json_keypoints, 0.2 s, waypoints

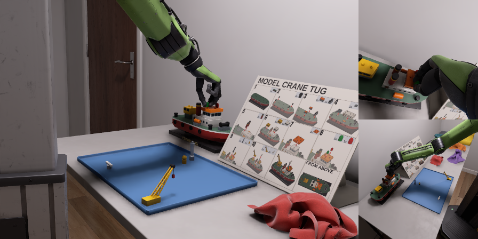R 486 -595 155, -1 0 -100, 6 -100 0, 3, tips 15 38 123, 24 56 125, 6 56 124, -10 43 56. Base. Camera -816 -159 397, 95 -24 -22, -24 -97 2
{"arm": {"points": [486.8, -595.6, 274.8, 485.4, -583.8, 154.8, 486.9, -606.9, 154.8], "thumb": [14.7, 38.0, 123.4], "index": [23.9, 56.4, 124.9], "middle": [6.2, 55.7, 124.4], "ring": [-10.0, 42.8, 55.8]}, "base": [0.0, 0.0, 0.000]}

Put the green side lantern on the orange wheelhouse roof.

{"arm": {"points": [486.9, -595.2, 273.5, 485.9, -585.0, 153.5, 487.1, -605.0, 153.5], "thumb": [16.6, 50.4, 119.4], "index": [21.7, 49.6, 122.2], "middle": [5.9, 50.2, 122.0], "ring": [-10.0, 42.8, 55.7]}}
